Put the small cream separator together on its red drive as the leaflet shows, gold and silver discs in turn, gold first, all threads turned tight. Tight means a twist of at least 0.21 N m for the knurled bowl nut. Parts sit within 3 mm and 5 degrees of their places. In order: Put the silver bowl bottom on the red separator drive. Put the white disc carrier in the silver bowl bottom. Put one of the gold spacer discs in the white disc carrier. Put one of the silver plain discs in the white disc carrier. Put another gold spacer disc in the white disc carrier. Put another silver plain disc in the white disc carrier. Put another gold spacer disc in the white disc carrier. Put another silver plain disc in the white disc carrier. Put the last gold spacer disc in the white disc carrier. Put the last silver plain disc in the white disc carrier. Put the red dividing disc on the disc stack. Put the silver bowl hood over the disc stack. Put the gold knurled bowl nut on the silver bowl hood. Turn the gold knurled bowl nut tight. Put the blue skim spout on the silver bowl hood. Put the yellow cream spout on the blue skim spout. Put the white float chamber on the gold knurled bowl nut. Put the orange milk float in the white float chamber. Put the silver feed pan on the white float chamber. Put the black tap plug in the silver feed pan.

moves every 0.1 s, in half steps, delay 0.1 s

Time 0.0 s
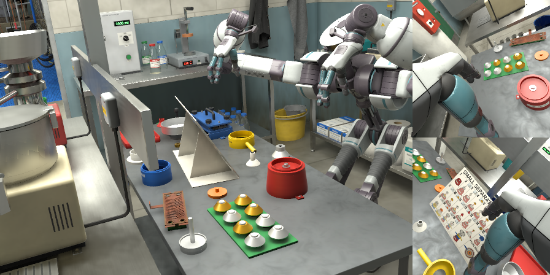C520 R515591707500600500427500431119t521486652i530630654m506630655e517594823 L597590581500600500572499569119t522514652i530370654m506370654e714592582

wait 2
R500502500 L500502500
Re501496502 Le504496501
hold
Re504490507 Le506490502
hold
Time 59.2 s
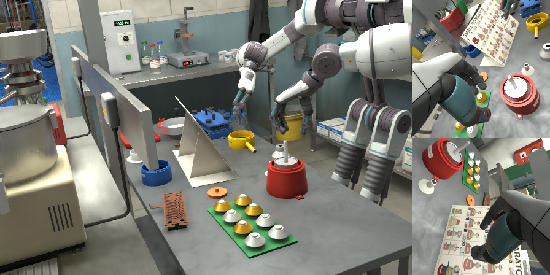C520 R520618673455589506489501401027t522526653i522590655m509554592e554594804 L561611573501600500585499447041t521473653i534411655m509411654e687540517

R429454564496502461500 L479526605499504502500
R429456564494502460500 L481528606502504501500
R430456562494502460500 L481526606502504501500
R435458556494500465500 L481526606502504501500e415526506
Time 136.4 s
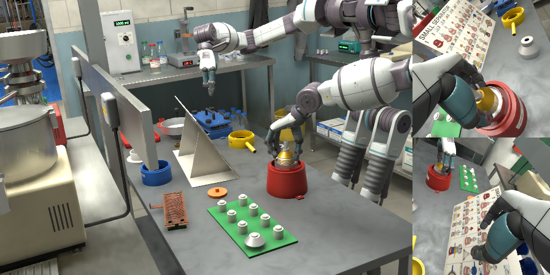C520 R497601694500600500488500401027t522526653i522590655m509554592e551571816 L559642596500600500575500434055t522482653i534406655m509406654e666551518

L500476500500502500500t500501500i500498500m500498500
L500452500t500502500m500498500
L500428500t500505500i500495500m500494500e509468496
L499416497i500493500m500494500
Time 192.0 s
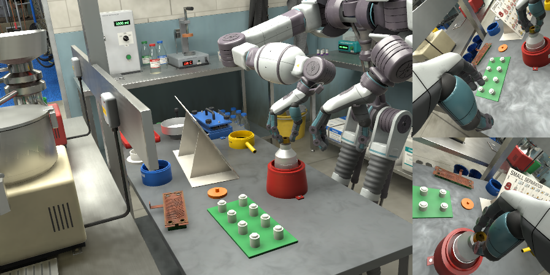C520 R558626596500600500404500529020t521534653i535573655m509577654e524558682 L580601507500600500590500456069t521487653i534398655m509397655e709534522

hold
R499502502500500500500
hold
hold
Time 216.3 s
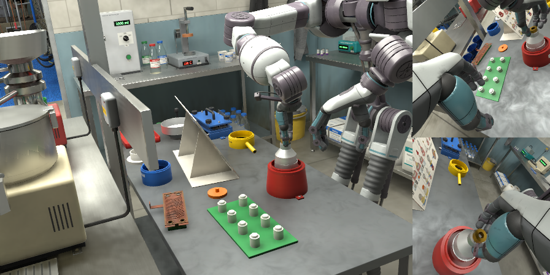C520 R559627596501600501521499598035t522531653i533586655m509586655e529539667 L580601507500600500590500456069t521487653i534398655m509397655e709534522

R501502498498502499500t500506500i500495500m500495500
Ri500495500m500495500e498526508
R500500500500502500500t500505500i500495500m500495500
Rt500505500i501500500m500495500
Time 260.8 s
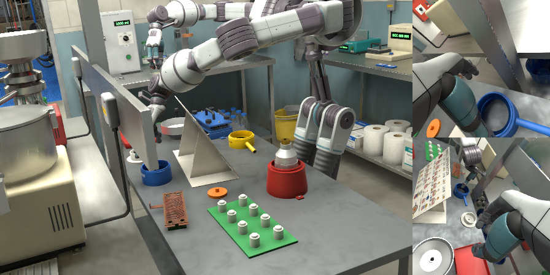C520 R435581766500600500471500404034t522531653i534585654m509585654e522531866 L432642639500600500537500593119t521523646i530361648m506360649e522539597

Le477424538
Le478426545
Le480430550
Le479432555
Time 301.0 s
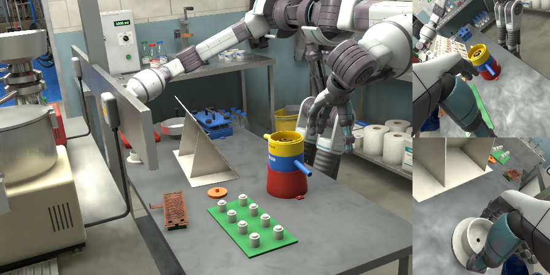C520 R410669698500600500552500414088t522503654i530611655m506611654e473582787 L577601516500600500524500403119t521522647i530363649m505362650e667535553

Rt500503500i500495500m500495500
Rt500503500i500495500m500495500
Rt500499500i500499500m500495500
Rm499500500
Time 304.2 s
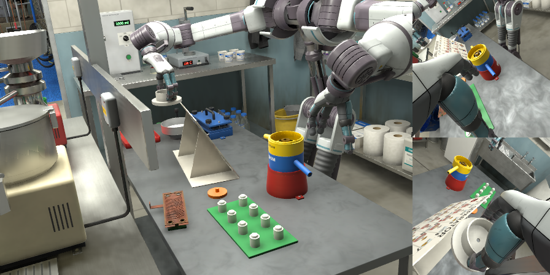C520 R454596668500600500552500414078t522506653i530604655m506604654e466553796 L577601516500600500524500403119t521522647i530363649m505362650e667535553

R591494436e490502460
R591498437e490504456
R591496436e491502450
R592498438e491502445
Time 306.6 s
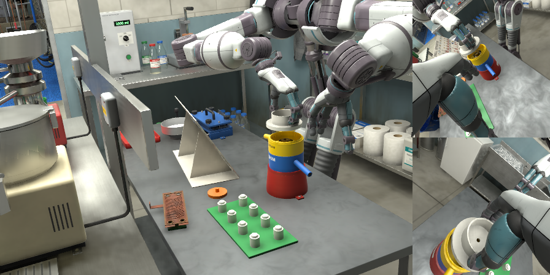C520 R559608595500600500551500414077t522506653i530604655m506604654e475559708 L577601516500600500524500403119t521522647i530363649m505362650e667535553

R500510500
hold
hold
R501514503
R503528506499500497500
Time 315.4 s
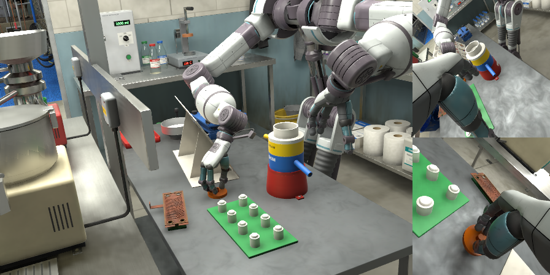C520 R495669597500600500422500438019t522538654i533577655m509578655e484595723 L577601516500600500524500403119t521522647i530363649m505362650e667535553

Rt500505500i500494500m500495500
Rt500505500i500494500m500495500
Rt500505500i500494500m500495500
Rt500501500i500494500m500495500
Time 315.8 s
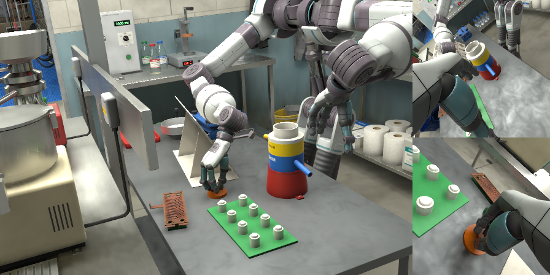C520 R495669597500600500422500438007t522544654i534570655m509572655e484595723 L577601516500600500524500403119t521522647i530363649m505362650e667535553

Rt500504499i500498499m500499499
Rt500508497i499497498m500498498
Rt501514495i499496497m500496497
R500496500i498495498
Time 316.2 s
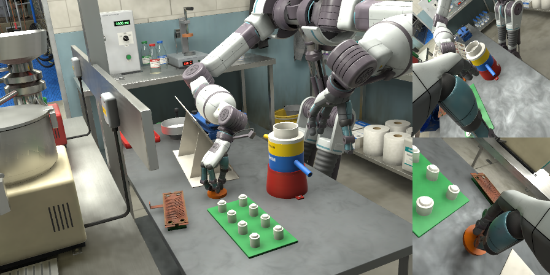C520 R495669597500600500422500438004t522545654i534567655m509570655e484595723 L577601516500600500524500403119t521522647i530363649m505362650e667535553

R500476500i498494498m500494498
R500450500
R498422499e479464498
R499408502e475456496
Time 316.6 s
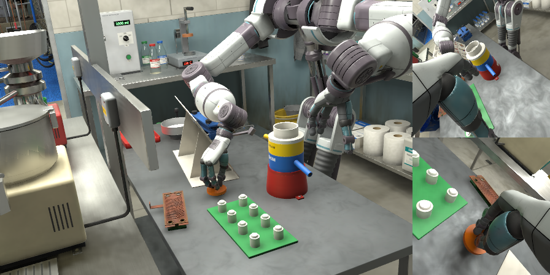C520 R495664597500600500422500438002t522547653i533568655m509570654e482593724 L577601516500600500524500403119t521522647i530363649m505362650e667535553

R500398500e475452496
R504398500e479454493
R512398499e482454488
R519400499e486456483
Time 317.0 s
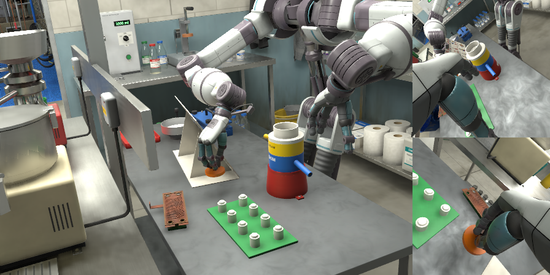C520 R495644597500600500422499438000t522551651i533565654m509567653e477584723 L577601516500600500524500403119t521522647i530363649m505362650e667535553

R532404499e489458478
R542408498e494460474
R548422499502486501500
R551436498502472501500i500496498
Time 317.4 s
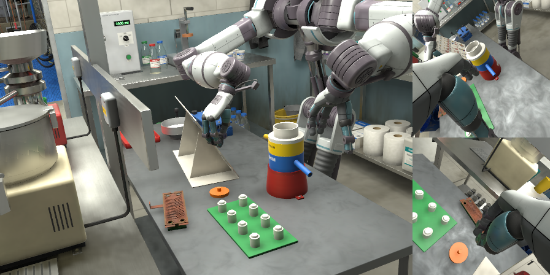C520 R501623597500600499422499438000t522553651i533565654m509566653e475575719 L577601516500600500524500403119t521522647i530363649m505362650e667535553

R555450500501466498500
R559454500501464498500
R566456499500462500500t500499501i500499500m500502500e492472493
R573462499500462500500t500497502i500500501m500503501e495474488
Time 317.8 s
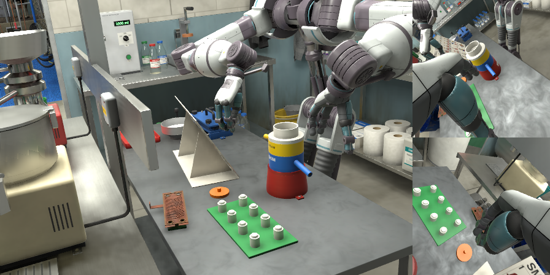C520 R513611597499600500438500422000t522553651i534565653m509566653e473569718 L577601516500600500524500403119t521522647i530363649m505362650e667535553

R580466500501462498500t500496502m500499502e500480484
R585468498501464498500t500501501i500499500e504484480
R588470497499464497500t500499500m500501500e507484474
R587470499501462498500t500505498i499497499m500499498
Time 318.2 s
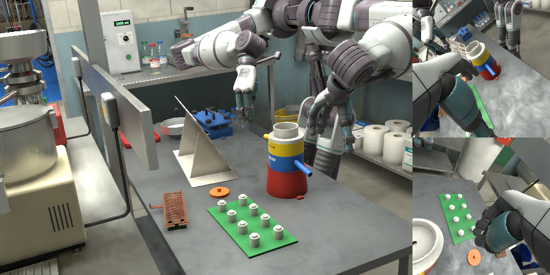C520 R530603596499600500462499408000t521549653i534565655m509566655e473564714 L577601516500600500524500403119t521522647i530363649m505362650e667535553

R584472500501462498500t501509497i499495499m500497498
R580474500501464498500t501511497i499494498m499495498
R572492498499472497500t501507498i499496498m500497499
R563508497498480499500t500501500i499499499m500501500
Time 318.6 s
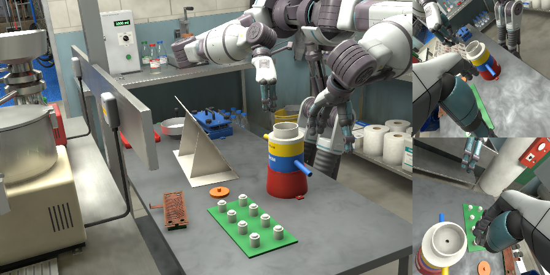C520 R547598596499600500488500401000t521552652i534564655m509565653e475561708 L577601516500600500524500403119t521522647i530363649m505362650e667536553

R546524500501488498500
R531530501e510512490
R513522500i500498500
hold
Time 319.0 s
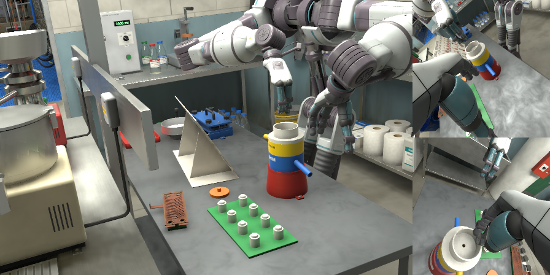C520 R558601596500600500498500400000t521552653i533564654m509566654e478564704 L577601516500600500524500403119t521522647i530363649m505362650e667535553

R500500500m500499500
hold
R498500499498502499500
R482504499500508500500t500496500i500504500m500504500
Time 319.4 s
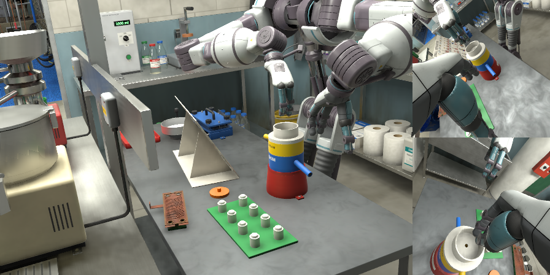C520 R558602596500600500497500400000t521552653i534564655m509566654e478564704 L577601516500600500524500403119t521522647i530363649m505362650e667535553

R463510501500516500500t500486501i502513501m500513501
R441514500500524500500t500480501i501520501m500518501
R427518501500532500500i499516500
R419520502500534500500i499509499m500508500
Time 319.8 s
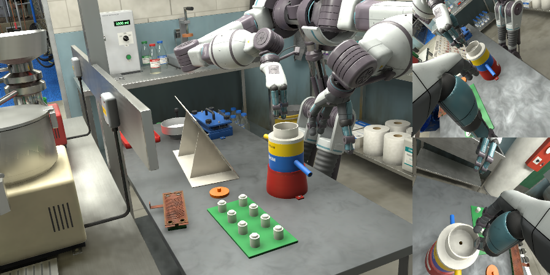C520 R551604596500600500487500401017t521540653i535576656m509578655e477566707 L577601516500600500524500403119t521522647i530363649m505362650e667535553

R418522501499536502500e489508528
R418520501499536502500e489504524
R419520499499536502500i500501500e493506521
R420522500500536500500e495512518
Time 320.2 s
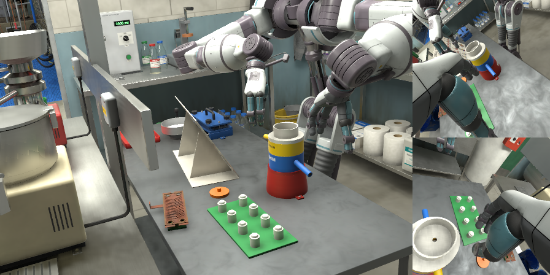C520 R534608596500600499462500408034t521531654i534585655m509585655e475568713 L577601516500600500524500403119t521522647i530363649m505362650e667535553

R425522500499536502500e498512512
R434526501501536503500e502514508
R441526500501536503500e506514501
R450528500500536500500e508516498
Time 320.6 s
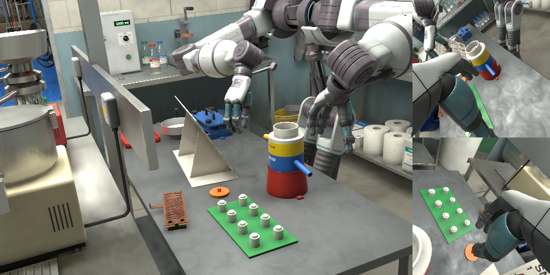C520 R518613596500600499439500421034t521531654i534585655m509586655e474571717 L577601516500600500524500403119t521522647i530363649m505362650e667536553

R454536500500532500500
R453546499501522503500
R448558499501512503500
R449570502e501526523
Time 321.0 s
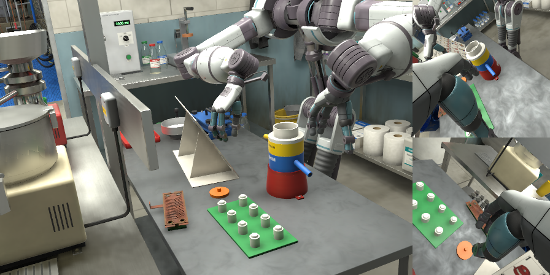C520 R508621596500600500423500436034t521531654i534585655m509586655e476575717 L577601516500600500524500403119t521522647i530363649m505362650e667535553

R458576502e501526523
R470578500e506528519
R479576500e509532516
R487564500e509528512
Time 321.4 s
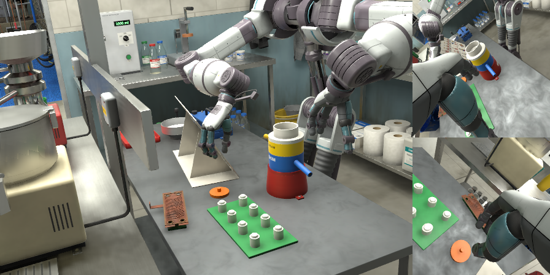C520 R499636597500600500422500438034t521531654i534585655m509586655e477581721 L577601516500600500524500403119t521522647i530363649m505362650e667535553

R493548501e507522508
R497526501e504512505
hold
hold
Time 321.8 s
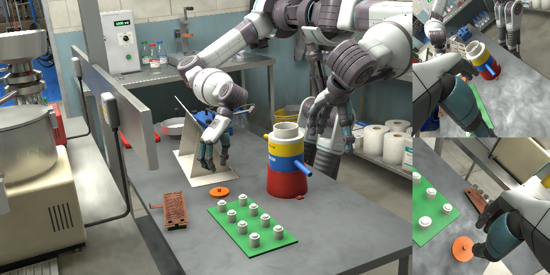C520 R497647597500600500422500438034t521531654i534585655m509586655e478586723 L577601516500600500524500403119t521522647i530363649m505362650e667536553

hold
R500524500
R500550500
R502572501e516532504
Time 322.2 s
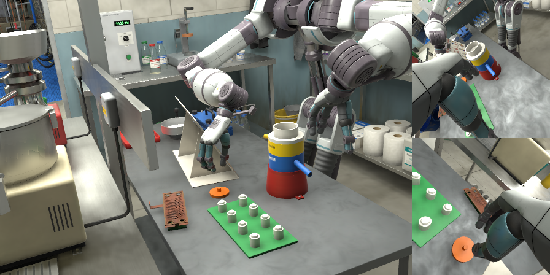C520 R497648597499600500422499438034t521531654i534585655m509586655e479586723 L577601516500600500524500403119t521522647i530363649m505362650e667535553

R502574501498500499500e516530504
R501568503e516526504
R499556502e514524503
R500540500e511518501
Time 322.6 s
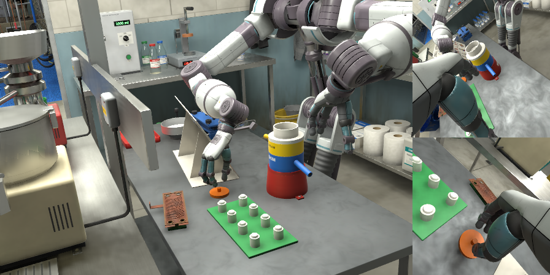C520 R497663597500600500422500438034t521531654i534585655m509586655e482593723 L577601516500600500524500403119t521522647i530363649m505362650e667535553

R500530500e507514499
R500516500
hold
hold
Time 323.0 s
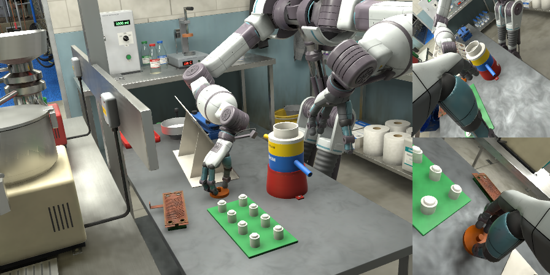C520 R497669597500600499422500438034t521531653i534585655m509586655e484595723 L577601516500600500524500403119t521522647i530363649m505362650e667535553

hold
Rt501503500i500498500m500498500
R499506502t500506500i500495500m500495500
Rm500495500
R497506501t500506500i500495500m500495500
Rt500506500i500495500m500495500
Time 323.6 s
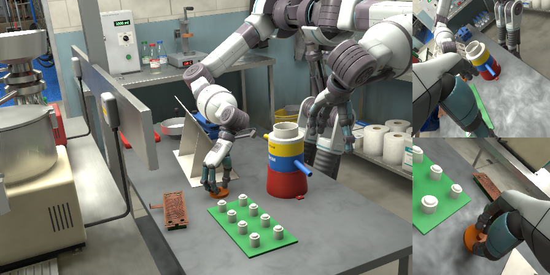C520 R497669597501600499422500437027t521534654i534581655m509581655e484595724 L577601516500600500524500403119t521522647i530363649m505362650e667535553

Rt500506500i500495500m500495500
Rt500507499i500495500m500495500
Rt500507499i500495500m500495500
Rt500507499i500495500m500499500
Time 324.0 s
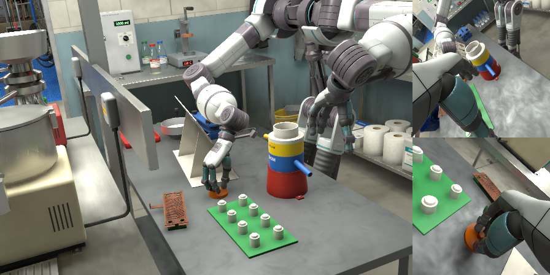C520 R497669597501600500422500437017t521539654i534575655m509576655e484595724 L577601516500600500524500403119t521522647i530363649m505362650e667535553

Ri500494500
Rt500505500i500494500
Rt500504500i499500500
Rt500504500i499501499
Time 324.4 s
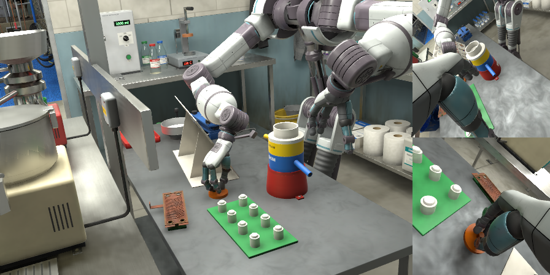C520 R497669597500600499422500438007t521545653i534570655m509575655e484595724 L577601516500600500524500403119t521522647i530363649m505362650e667535553

Rt500505500m500501500
Rt501501500i500498500m500499500
Rt501504498i500495499m500496498
Rt501508497i499493498m500494498
